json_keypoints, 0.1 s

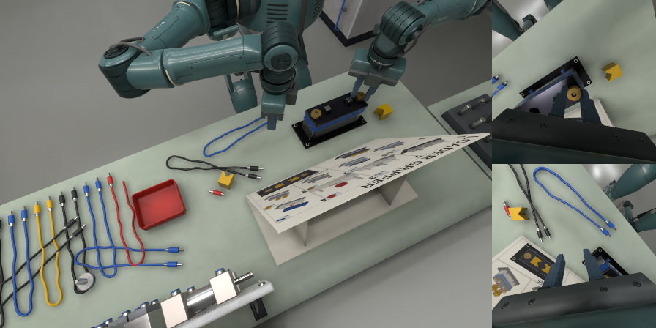R 385 -196 147, 1 0 -100, -83 56 0, 35. L 393 68 110, 0 0 -100, 70 71 0, 24. Base. Camera 693 -380 667, -39 13 -91, 40 92 -4
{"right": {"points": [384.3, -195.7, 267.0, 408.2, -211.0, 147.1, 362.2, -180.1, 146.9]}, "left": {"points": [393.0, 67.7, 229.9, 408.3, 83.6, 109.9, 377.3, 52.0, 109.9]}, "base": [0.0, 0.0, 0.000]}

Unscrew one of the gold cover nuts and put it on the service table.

{"right": {"points": [384.5, -195.8, 266.9, 408.3, -211.0, 147.1, 362.3, -180.1, 146.8]}, "left": {"points": [393.1, 67.9, 229.8, 395.6, 77.5, 109.8, 390.2, 58.2, 109.8]}, "base": [-0.2, 0.0, 0.000]}
